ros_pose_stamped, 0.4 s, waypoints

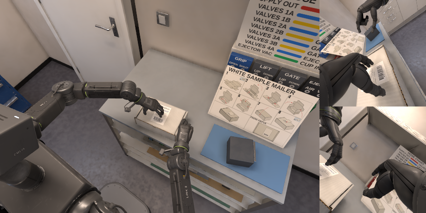R 558 -190 995, 67 26 -70, 65 24 72, 29, tips 12 11 105, 12 69 106, 6 37 63, -8 34 55, -18 33 50. L 552 -10 944, 4 -3 -100, -41 91 -4, 72, tips 13 2 105, 18 -82 105, 4 -83 105, -11 -81 103, -23 -80 90. Base. Camera 164 -386 1838, 42 35 -84, 58 -81 -5
right_pose: {position: {x: 0.5583, y: -0.1899, z: 0.9946}, orientation: {x: 0.524, y: 0.758, z: 0.322, w: 0.219}}
right_gripper: {position: 0.0292}
right_thumb: {thumb_x: 0.0123, thumb_y: 0.0110, thumb_z: 0.1050}
right_index: {index_x: 0.0121, index_y: 0.0685, index_z: 0.1058}
right_middle: {middle_x: 0.0057, middle_y: 0.0370, middle_z: 0.0627}
right_ring: {ring_x: -0.0080, ring_y: 0.0339, ring_z: 0.0551}
right_little: {little_x: -0.0178, little_y: 0.0327, little_z: 0.0499}
left_pose: {position: {x: 0.5523, y: -0.0100, z: 0.9436}, orientation: {x: -0.213, y: 0.977, z: -0.019, w: 0.014}}
left_gripper: {position: 0.0720}
left_thumb: {thumb_x: 0.0128, thumb_y: 0.0020, thumb_z: 0.1046}
left_index: {index_x: 0.0179, index_y: -0.0820, index_z: 0.1053}
left_middle: {middle_x: 0.0035, middle_y: -0.0831, middle_z: 0.1051}
left_ring: {ring_x: -0.0107, ring_y: -0.0811, ring_z: 0.1027}
left_little: {little_x: -0.0226, little_y: -0.0797, little_z: 0.0899}
base: {forward: 0.0000, left: 0.0000, turn_left: 0.000}

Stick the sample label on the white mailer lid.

right_pose: {position: {x: 0.5639, y: -0.2247, z: 1.0038}, orientation: {x: 0.513, y: 0.759, z: 0.333, w: 0.222}}
right_gripper: {position: 0.0602}
right_thumb: {thumb_x: 0.0132, thumb_y: -0.0099, thumb_z: 0.1031}
right_index: {index_x: 0.0131, index_y: 0.0885, index_z: 0.1039}
right_middle: {middle_x: 0.0056, middle_y: 0.0369, middle_z: 0.0627}
right_ring: {ring_x: -0.0080, ring_y: 0.0339, ring_z: 0.0547}
right_little: {little_x: -0.0174, little_y: 0.0326, little_z: 0.0491}
left_pose: {position: {x: 0.5328, y: 0.0920, z: 0.9893}, orientation: {x: -0.349, y: 0.930, z: -0.101, w: 0.049}}
left_gripper: {position: 0.0806}
left_thumb: {thumb_x: 0.0130, thumb_y: 0.0103, thumb_z: 0.1036}
left_index: {index_x: 0.0179, index_y: -0.0894, index_z: 0.1041}
left_middle: {middle_x: 0.0034, middle_y: -0.0895, middle_z: 0.1048}
left_ring: {ring_x: -0.0107, ring_y: -0.0898, ring_z: 0.1025}
left_little: {little_x: -0.0231, little_y: -0.0881, little_z: 0.0857}
base: {forward: 0.0000, left: 0.0001, turn_left: 0.000}
